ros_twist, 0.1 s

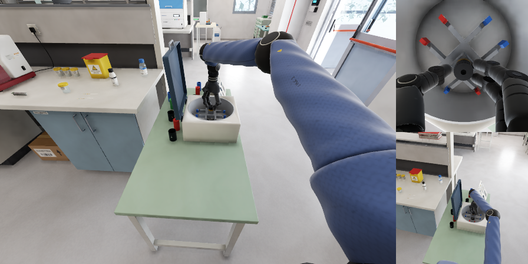R 1043 -289 178, -1 0 -100, 88 48 -1, 38, tips 0 -31 176, 15 29 178, -15 30 178. Base. Head -11 40. Camera 142 -21 738, 75 -14 -65, -19 -98 0

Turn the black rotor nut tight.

twist: {linear: {x: 0.003, y: 0.000, z: -0.001}, angular: {x: 0.01, y: 0.01, z: 2.11}}
gripper: {position: 0.038}
thumb: {thumb_x: 0.000, thumb_y: 0.000, thumb_z: 0.000}
index: {index_x: 0.000, index_y: 0.000, index_z: 0.000}
middle: {middle_x: 0.000, middle_y: 0.000, middle_z: 0.000}
cmd_vel: {linear: {x: 0.000, y: 0.000}, angular: {z: 0.00}}
head: {pan: 0.00, tilt: 0.00}
